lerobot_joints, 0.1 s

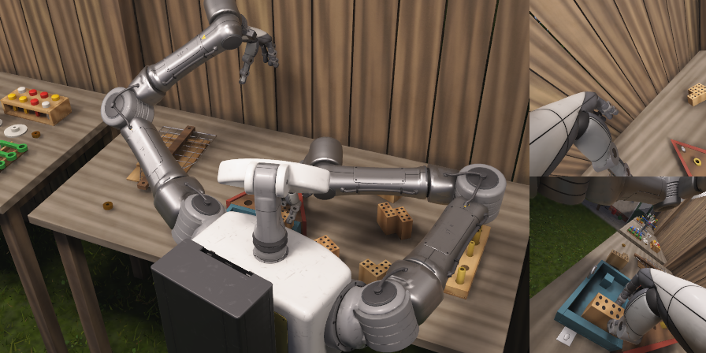R joints 94 24 -69 128 82 -56 27, 341 198 100, -1 0 -100, -18 98 0, 12, tips 15 31 133, 17 70 135, 7 49 67, -11 47 60. L joints 76 90 -28 112 94 -99 43, 545 417 358, 0 0 -100, -100 0 0, 104, tips 9 10 133, 25 -112 135, 6 -113 135, -11 -113 131. Torso joints 581. Base. Camera -670 -598 1188, 62 51 -60, 62 -79 -4
{"right_j1.pos": 93.8, "right_j2.pos": 24.0, "right_j3.pos": -68.5, "right_j4.pos": 127.8, "right_j5.pos": 81.8, "right_j6.pos": -56.1, "right_j7.pos": 27.0, "right_grip.pos": 11, "right_thumb_x.pos": 15.4, "right_thumb_y.pos": 31.3, "right_thumb_z.pos": 133.5, "right_index_x.pos": 17.0, "right_index_y.pos": 69.6, "right_index_z.pos": 135.1, "right_middle_x.pos": 6.8, "right_middle_y.pos": 48.7, "right_middle_z.pos": 67.5, "right_ring_x.pos": -10.8, "right_ring_y.pos": 46.8, "right_ring_z.pos": 60.3, "left_j1.pos": 76.5, "left_j2.pos": 90.2, "left_j3.pos": -27.6, "left_j4.pos": 111.5, "left_j5.pos": 93.5, "left_j6.pos": -98.5, "left_j7.pos": 42.7, "left_grip.pos": 100, "left_thumb_x.pos": 8.8, "left_thumb_y.pos": 10.0, "left_thumb_z.pos": 133.1, "left_index_x.pos": 24.9, "left_index_y.pos": -112.4, "left_index_z.pos": 134.9, "left_middle_x.pos": 6.5, "left_middle_y.pos": -112.6, "left_middle_z.pos": 135.3, "left_ring_x.pos": -11.3, "left_ring_y.pos": -113.3, "left_ring_z.pos": 131.3, "t1.pos": 581.1, "forward.pos": 0.0, "left.pos": 0.0, "turn_left.pos": 0.0}

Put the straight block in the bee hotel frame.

{"right_j1.pos": 93.0, "right_j2.pos": 23.7, "right_j3.pos": -71.3, "right_j4.pos": 127.9, "right_j5.pos": 79.3, "right_j6.pos": -54.8, "right_j7.pos": 27.5, "right_grip.pos": 0, "right_thumb_x.pos": 16.9, "right_thumb_y.pos": 46.7, "right_thumb_z.pos": 128.5, "right_index_x.pos": 19.0, "right_index_y.pos": 54.1, "right_index_z.pos": 129.6, "right_middle_x.pos": 6.8, "right_middle_y.pos": 49.2, "right_middle_z.pos": 67.8, "right_ring_x.pos": -10.8, "right_ring_y.pos": 46.9, "right_ring_z.pos": 60.2, "left_j1.pos": 77.0, "left_j2.pos": 89.9, "left_j3.pos": -27.7, "left_j4.pos": 111.1, "left_j5.pos": 93.5, "left_j6.pos": -99.1, "left_j7.pos": 42.6, "left_grip.pos": 100, "left_thumb_x.pos": 8.8, "left_thumb_y.pos": 10.0, "left_thumb_z.pos": 133.1, "left_index_x.pos": 24.9, "left_index_y.pos": -112.4, "left_index_z.pos": 134.9, "left_middle_x.pos": 6.5, "left_middle_y.pos": -112.6, "left_middle_z.pos": 135.3, "left_ring_x.pos": -11.3, "left_ring_y.pos": -113.3, "left_ring_z.pos": 131.3, "t1.pos": 578.0, "forward.pos": 0.0, "left.pos": 0.0, "turn_left.pos": 0.0}
